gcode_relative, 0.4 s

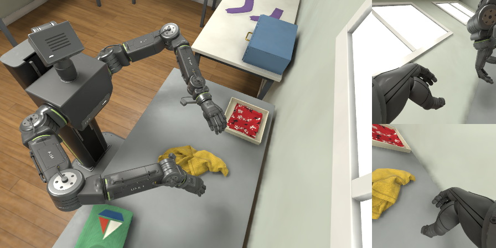R 655 -110 948, 0 0 -100, 93 37 0, 55, tips 12 5 104, 18 73 105, 3 73 105, -10 74 102, -23 73 92. L 649 88 1095, 60 -40 -69, -49 50 -71, 40, tips 13 -13 105, 18 -65 105, 3 -66 105, -10 -66 102, -23 -68 92. Base. Camera 662 -378 1797, -15 52 -84, 90 42 10

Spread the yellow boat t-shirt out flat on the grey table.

T1 G91 G1 X0.0 Y-0.3 Z0.0 A0.0 B0.0 C0.0 S55.7
T2 G91 G1 X9.0 Y-30.4 Z-84.0 A15.5 B16.7 C8.2 S39.8
